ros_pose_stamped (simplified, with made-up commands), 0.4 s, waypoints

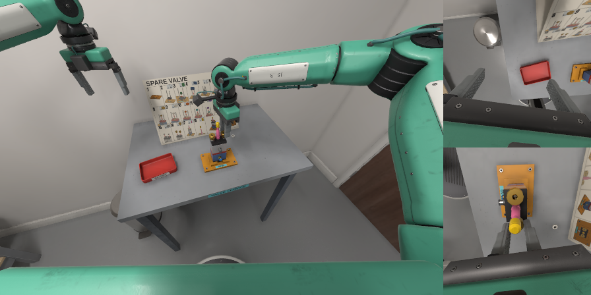R 573 -19 163, 0 0 -100, 91 41 0, 24. L 625 378 302, 0 0 -100, 0 -100 0, 110. Camera 137 1 529, 69 -1 -72, -1 -100 0
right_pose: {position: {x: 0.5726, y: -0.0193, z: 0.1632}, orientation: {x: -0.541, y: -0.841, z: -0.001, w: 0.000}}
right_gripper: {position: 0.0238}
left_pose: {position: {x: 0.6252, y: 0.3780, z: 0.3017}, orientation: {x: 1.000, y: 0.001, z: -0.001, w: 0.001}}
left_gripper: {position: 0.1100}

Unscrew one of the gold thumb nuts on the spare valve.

right_pose: {position: {x: 0.5764, y: -0.0164, z: 0.1625}, orientation: {x: -0.186, y: -0.982, z: 0.000, w: -0.002}}
right_gripper: {position: 0.0173}
left_pose: {position: {x: 0.6252, y: 0.3778, z: 0.3017}, orientation: {x: 1.000, y: 0.000, z: -0.001, w: 0.000}}
